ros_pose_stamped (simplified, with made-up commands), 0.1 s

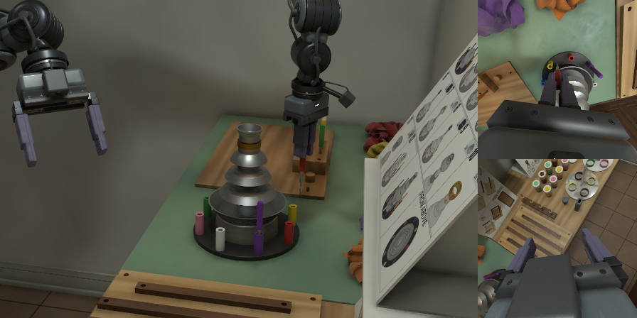R 371 -336 1197, 56 -32 -77, -50 -86 0, 94. L 517 191 1055, -1 0 -100, -19 -98 0, 12. Camera 1033 -952 1561, -47 79 -39, 86 52 2
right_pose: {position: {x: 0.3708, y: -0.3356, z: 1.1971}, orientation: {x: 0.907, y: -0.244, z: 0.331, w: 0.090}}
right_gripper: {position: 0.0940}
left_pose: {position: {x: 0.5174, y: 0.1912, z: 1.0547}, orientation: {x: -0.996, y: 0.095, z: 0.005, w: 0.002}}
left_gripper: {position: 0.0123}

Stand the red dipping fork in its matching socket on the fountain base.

right_pose: {position: {x: 0.3707, y: -0.3357, z: 1.1968}, orientation: {x: 0.907, y: -0.244, z: 0.331, w: 0.089}}
left_pose: {position: {x: 0.5196, y: 0.1541, z: 1.0323}, orientation: {x: -0.996, y: 0.085, z: 0.000, w: 0.002}}
left_gripper: {position: 0.0003}
